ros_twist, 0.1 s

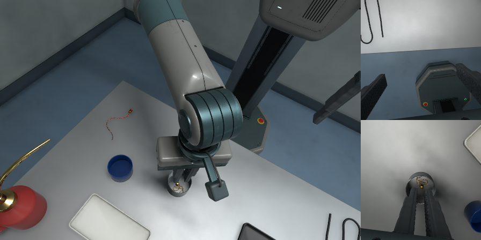R 749 -124 68, 0 0 -100, 52 -85 0, 14. L 559 153 231, 0 0 -100, 0 -100 0, 128. Camera 930 -124 568, -54 -11 -83, -41 90 14

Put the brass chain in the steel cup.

right_twist: {linear: {x: 0.004, y: 0.002, z: 0.171}, angular: {x: 0.00, y: 0.00, z: 0.00}}
right_gripper: {position: 0.054}
left_twist: {linear: {x: 0.000, y: 0.000, z: 0.000}, angular: {x: 0.00, y: 0.00, z: 0.00}}
left_gripper: {position: 0.128}
